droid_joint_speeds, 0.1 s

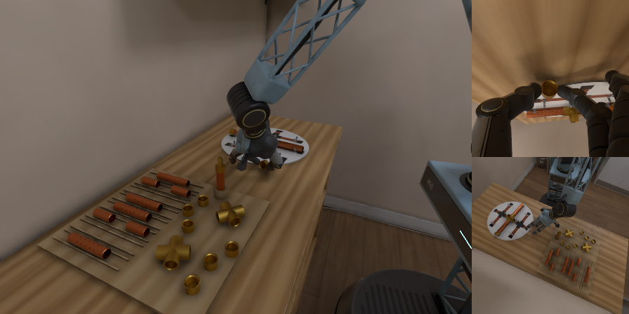R joints -23 31 -19 116 -34 47 49, 623 -85 35, -5 -56 -82, 96 -26 12, 23, tips 0 -26 176, 30 95 176, 0 21 178, -30 94 177. Torso joints 326. Base. Camera 498 631 437, 25 -85 -47, -96 -29 1

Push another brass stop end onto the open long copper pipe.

[0.00, 0.05, 0.00, -0.01, 0.00, -0.03, 0.02, 0.95, 0.000, 0.000, 0.000, 0.000, 0.000, 0.000, 0.000, 0.000, 0.000, 0.000, 0.000, 0.000, 0.000, 0.000, 0.000, 0.00]
